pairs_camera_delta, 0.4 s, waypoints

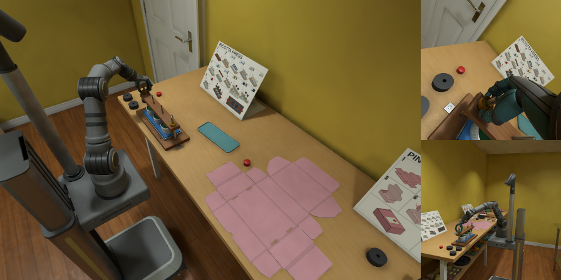R -354 -265 1339, 1 71 70, 82 -41 41, 23, tips 12 22 104, 21 57 105, 5 57 105. Base. Camera 1780, 0 -71 -71

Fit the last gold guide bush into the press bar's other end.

position x=+1 y=+6 z=+6 grip=-15 thumb thumb_x=+0 thumb_y=+9 thumb_z=-2 index index_x=-1 index_y=-5 index_z=-1 middle middle_x=+0 middle_y=-4 middle_z=-2 | base forward=+0 left=+0 turn_left=+0.0
